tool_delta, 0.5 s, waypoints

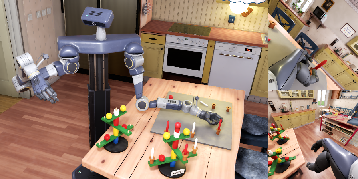R -370 701 1224, 56 82 15, 25 0 -97, 46, tips 15 16 125, 23 77 126, 6 78 126, -10 40 66, -21 39 59. L 573 990 1464, 33 19 -92, -94 -4 -34, 14, tips 17 -27 107, 17 -68 108, 6 -44 74, -10 -40 66, -21 -39 59. Base. Camera 1063, 2 46 89, 100 -4 0

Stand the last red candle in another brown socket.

R500500500500500500501t500500500m500500500r500501499l500501499 L621483363505485499500t500500500i500500500m500500499r500501499l500500500 B500500500
